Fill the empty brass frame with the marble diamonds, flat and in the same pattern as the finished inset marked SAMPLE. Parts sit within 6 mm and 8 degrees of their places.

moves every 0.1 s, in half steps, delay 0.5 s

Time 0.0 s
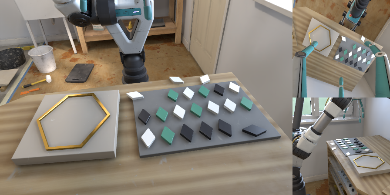C540 R487533374500600500600500505175t500404700i583548700m417548700e414488421

R503498502
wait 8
R499502502
R491520492500494500500t500506500i495497500m505497500
R480544479500490500500t500512500i490494500m510494500
R467574463500484500500t500512500i490494500m510494500e457538468
R459596454500480500500t500511500i491495500m509495500e447546464
R453610448500476500500t500511500i490495500m510495500e444554461
R453616448499476502500t500511500i491495500m509495500e445560460
R453618445499476502500t500511500i491495500m509495500e450564460
R453618448499476502500t500511500i491494500m509494500e451566461
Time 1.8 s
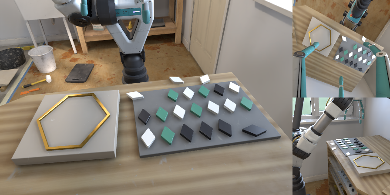C540 R485538371500600500600500508160t500414700i575543700m425543700e410491418

R455616449498476499500t500511500i491494500m509494500e455566464
R455616452498476499500t500511500i490494500m510494500e458566466
R460614455498476499500t500511500i490495500m510495500e464566468
R464608461499476502500t500511500i490495500m510495500e469564471
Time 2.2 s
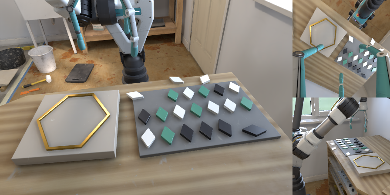C540 R477557362500600501598500522132t500428700i563537700m437537700e401501411

R476590471499478502500t500512500i490494500m510494500e479550478
R485568483499482502500t500512491i490494497m510494497
R495538494498488499500t500512480i490494487m510494487
R498516499t500511471i490494476m510494476
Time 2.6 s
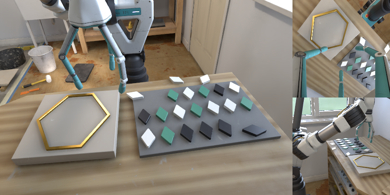C540 R469577353500600500594500535103t500443700i551529700m449529700e393511406

Rt500504487i493496478m507496478
Rt500503490
Rt500503498i499499501m501499501
Rt500509494i492495500m508495500
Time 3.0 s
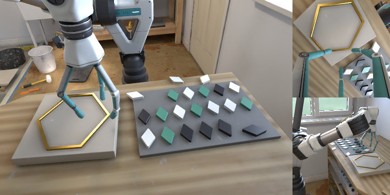C540 R464592348500600500588500547070t500460694i537521697m463521698e391518403

Rt500501500i497499498m503499498
Rt500504498i493496494m507496494
R502496504t500495500i504503495m496503495
hold
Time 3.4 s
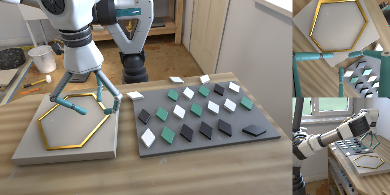C540 R464594348500600500588500548050t500469671i527516673m473516673e390519403

R502496504
hold
R503496502i501500500m499500500
hold
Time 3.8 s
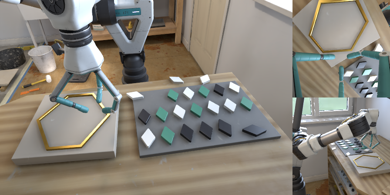C540 R464594348500600500588500548038t500474668i521512670m479512670e390519403

hold
B501504500
B504515500
B507531500
B510545500
B512553500
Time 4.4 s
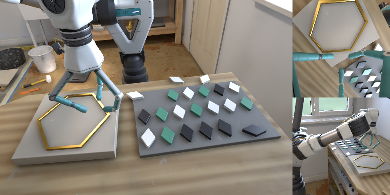C540 R464593348500600500588500548048t500469668i527515669m473515669e390519403

B513553500
B511546500
B508533500
B505517500
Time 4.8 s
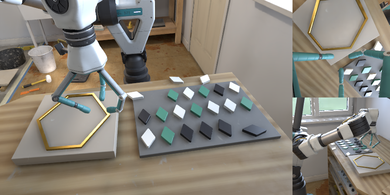C540 R471593346501600500588499548049t500469668i527515669m473515669e403518400

R483498503
hold
hold
hold
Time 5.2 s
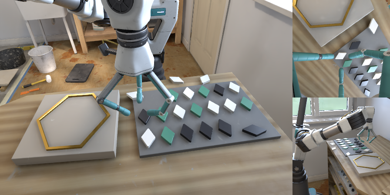C540 R497593342499600500588501548049t500469668i527515669m473515669e422518397

hold
hold
hold
hold
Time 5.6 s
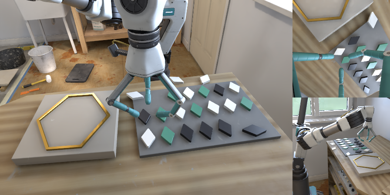C540 R496593342500600500588500548049t500469668i527515669m473515669e421519397

hold
R501504503
R501534503
R501570503
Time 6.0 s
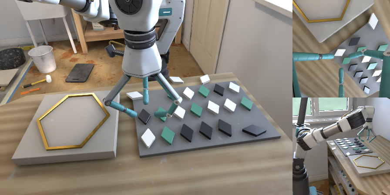C540 R497593342500600500588500548049t500469668i527515669m473515669e423519396

R500598500e495542479
R500602500
R501570503
R502536504
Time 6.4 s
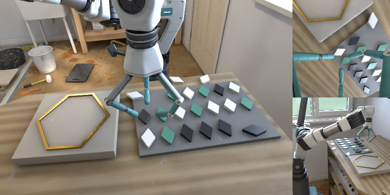C540 R497594342500600500588500548049t500469668i527515669m473515669e422519396

hold
hold
hold
hold
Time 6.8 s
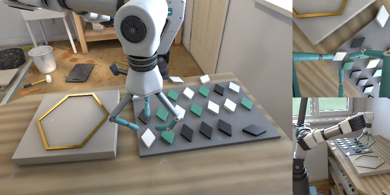C540 R497610341500600500588500548049t500469668i527515669m473515669e421526393

hold
hold
hold
hold
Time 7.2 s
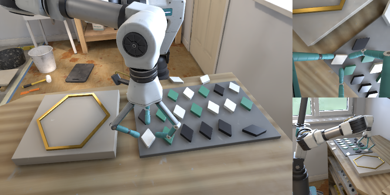C540 R497612341500600500588500548049t500469668i527515669m473515669e421526393

R503506502
R504516501
R503520502501500503500
R502518501
R502510501
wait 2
Rt500503499i498499499m502499499
Rt500508499i493496499m507496499
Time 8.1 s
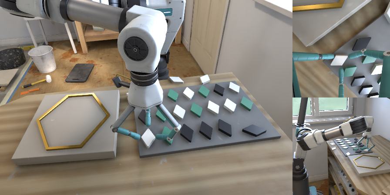C540 R497615341499600500588500548049t500469668i527515669m473515669e422528392

Rt500504500i498499500m502499500
Rt500504499i495497498m505497498
Rt500504498i495497497m505497497
Rt500505497i494496497m506496497
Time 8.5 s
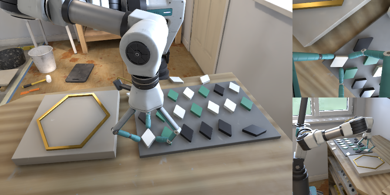C540 R497616341499600500588501548048t500470668i526515669m474515669e422528392

hold
Ri494497498m506497498
Rt500503499
Rt500504499i493496497m507496497
Ri492496497m508496497
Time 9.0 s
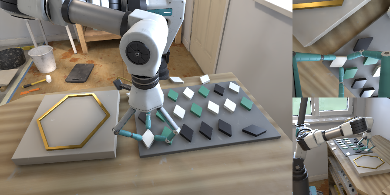C540 R497616341499600500588501548036t500477666i522512667m478512667e422528392

R502494501t500505498i491495496m509495496
R501484503
R497476505t500507497i489494495m510494495
R487468505
R469468510t500508496i488494494m512494494
R444470515500498500500
R419472522e430496544
R399474527500498500500e418498555
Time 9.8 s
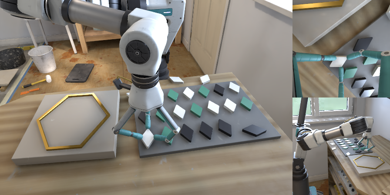C540 R497615341499600500588501548036t500477666i522512667m478512667e421528392

R386476531500496500500e414502562
R382482533e410518564
R382486530e412522568
R381488532502498501500e418524570
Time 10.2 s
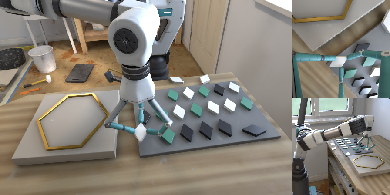C540 R488610343500600500587500549036t500477666i522512667m478512667e414527397

R381492532501496503500
R382496530
R381496532
R381496532500498500500e434540578
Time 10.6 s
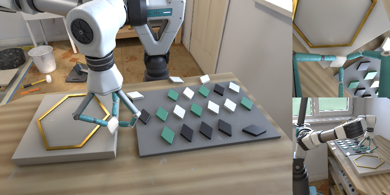C540 R468607348500600500586500550036t500477666i522512667m478512667e398528408

R384496531500496500500
R390496529
R406494527501496503500
R425494521
